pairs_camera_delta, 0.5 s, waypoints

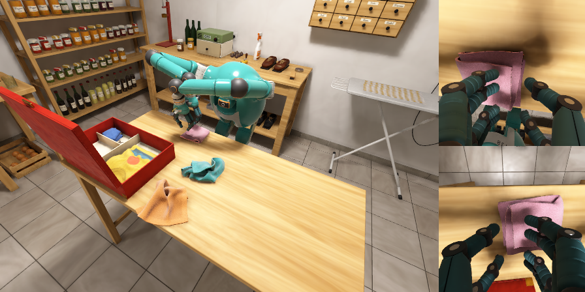R -158 -149 1197, 0 83 55, 89 26 -39, 36, tips 0 -27 146, 12 26 147, -12 26 147. L -191 -109 1147, 8 76 64, -88 -25 40, 37, tips 0 27 146, 12 -27 146, -12 -26 147. Base. Camera 714, 5 -78 -63

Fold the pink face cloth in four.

R: position x=+30 y=+8 z=-30 rotation rx=+4.9 ry=-2.8 rz=+3.8 thumb thumb_x=+0 thumb_y=+0 thumb_z=+0 index index_x=+0 index_y=+0 index_z=+0 middle middle_x=+0 middle_y=+0 middle_z=+0 | L: position x=+141 y=+11 z=-91 rotation rx=+1.3 ry=-28.3 rz=-15.5 grip=+1 thumb thumb_x=+0 thumb_y=+0 thumb_z=+0 index index_x=+0 index_y=+0 index_z=+0 middle middle_x=+0 middle_y=+0 middle_z=-1 | base forward=+0 left=+0 turn_left=+0.0
